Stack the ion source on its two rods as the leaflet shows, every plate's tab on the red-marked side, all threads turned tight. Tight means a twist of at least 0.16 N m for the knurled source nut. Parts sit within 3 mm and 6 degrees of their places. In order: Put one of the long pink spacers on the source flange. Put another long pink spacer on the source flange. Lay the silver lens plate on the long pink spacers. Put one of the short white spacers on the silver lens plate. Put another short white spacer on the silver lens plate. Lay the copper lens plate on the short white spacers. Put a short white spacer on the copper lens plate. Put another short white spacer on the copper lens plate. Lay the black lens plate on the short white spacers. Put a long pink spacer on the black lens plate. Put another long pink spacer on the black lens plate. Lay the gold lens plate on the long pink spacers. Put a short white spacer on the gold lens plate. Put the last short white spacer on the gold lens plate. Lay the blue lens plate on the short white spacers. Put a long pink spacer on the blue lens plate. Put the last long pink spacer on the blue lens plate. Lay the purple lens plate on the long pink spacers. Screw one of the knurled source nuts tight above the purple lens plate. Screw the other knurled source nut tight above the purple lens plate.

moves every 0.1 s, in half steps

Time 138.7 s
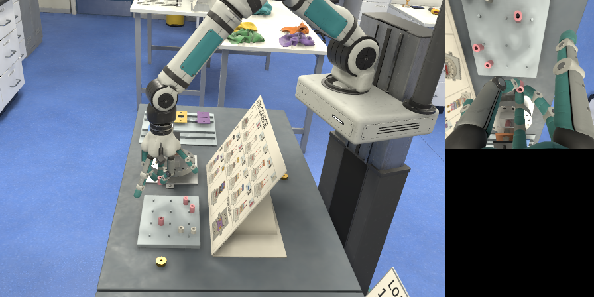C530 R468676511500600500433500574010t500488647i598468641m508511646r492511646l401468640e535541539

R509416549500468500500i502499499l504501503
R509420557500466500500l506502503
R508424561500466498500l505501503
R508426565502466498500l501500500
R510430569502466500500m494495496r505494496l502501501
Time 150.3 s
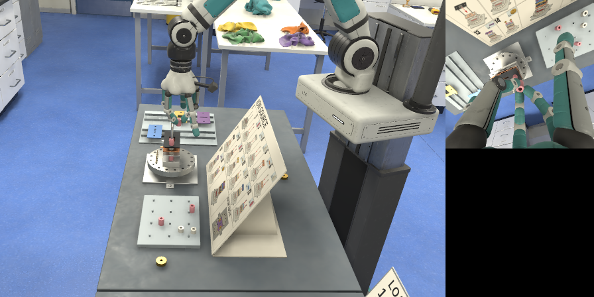C530 R477641542500600499404500473010t500488647i595469643m508511646r492510647l411471645e556517557

R474474603502482500500
R476484597502486500500
R481494585500490500500
R489508555
R494516528
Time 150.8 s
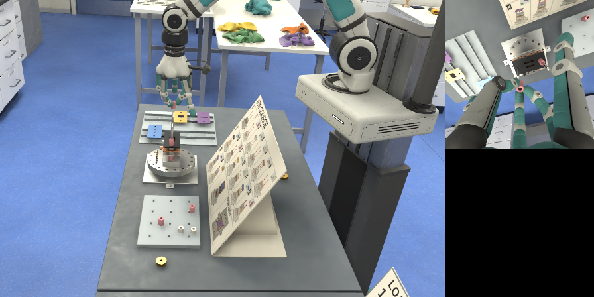C530 R472640562500600499407500464010t500488647i595469643m508511646r492510647l411471645e555517565

R499514510
R502506502502500502500
R502502500
hold
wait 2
Rt500508495m496495497r506495496l500500501
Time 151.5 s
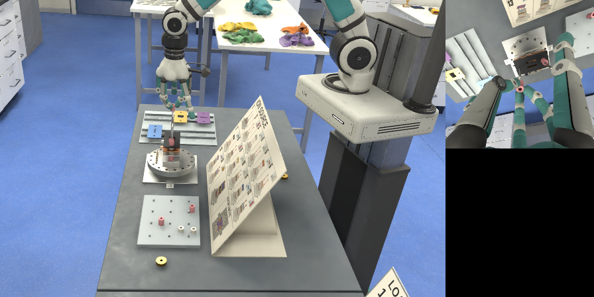C530 R472642563500600500407500464010t500488647i595469643m508511646r492510647l411471645e553518565

hold
R502498500
R502498498
hold
hold
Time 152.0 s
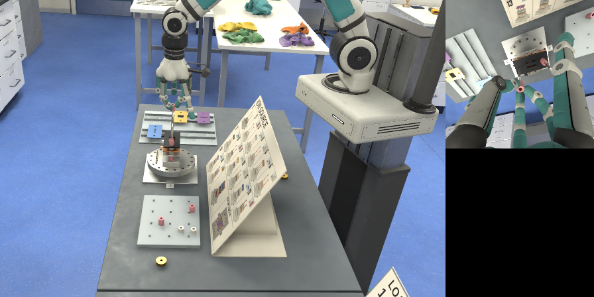C530 R472642563500600500407500464010t500488646i595469643m509511646r493511647l411471645e553518565

hold
R504500502t500511493m492492494r507491493l499500499
R504502504t500512493r507490493
R504506504m491491493
R502508502r507490493
R502510502l501500500
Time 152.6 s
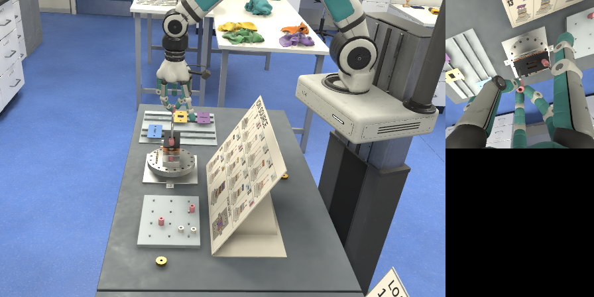C530 R472644563500600500407500464009t500489646i595469643m508511646r492510646l410471645e553518565

R502510502
R502510502r508490493
R502510500
R502510500
R502510500
